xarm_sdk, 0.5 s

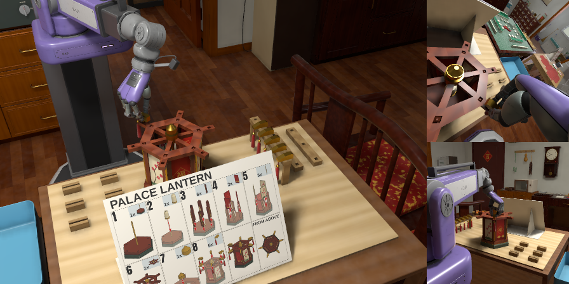R 614 120 1031, -14 14 -98, 51 -84 -19, 9, tips 16 36 124, 23 60 122, 4 59 121, -9 31 78, -18 32 70. Base. Camera 1679 -77 1803, -72 28 -64, 37 93 -1
arm.set_servo_cartesian([614.4, 119.8, 1031.4, -169.2, 2.6, 31.8])
arm.set_gripper_position(81)
arm.move_thumb(15.9, 35.5, 124.1)
arm.move_index(22.6, 59.6, 121.9)
arm.move_middle(4.4, 59.1, 120.7)
arm.move_ring(-8.5, 31.2, 78.2)
arm.move_little(-18.4, 32.0, 70.4)
base.move(0.0, 0.0, 0.0)

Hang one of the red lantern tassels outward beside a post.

arm.set_servo_cartesian([614.5, 119.1, 1021.0, -169.2, 2.5, 31.8])
arm.set_gripper_position(0)
arm.move_thumb(16.7, 54.9, 116.9)
arm.move_index(20.8, 50.9, 119.0)
arm.move_middle(4.7, 50.7, 116.6)
arm.move_ring(-8.5, 31.1, 77.8)
arm.move_little(-18.0, 32.9, 71.1)
base.move(0.0, -0.1, 0.0)
